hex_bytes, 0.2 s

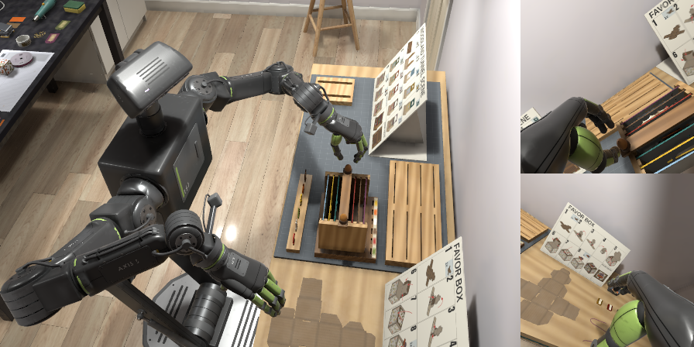R -84 949 539, 0 100 0, 96 0 -27, 96, tips 15 -12 123, 21 106 124, 4 106 125, -13 107 122, -28 104 102. L 176 1105 1055, 7 99 -8, -98 8 19, 28, tips 15 -25 124, 24 -69 126, 6 -69 125, -10 -40 66, -21 -39 59. Base. Camera 1332, -5 74 67, 100 7 0

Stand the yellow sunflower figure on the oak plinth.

8008008008008008000008008008008008008008008008008008008008008008008017FA7E4800800800B43800800800800800800800800800800800800800800800800800800
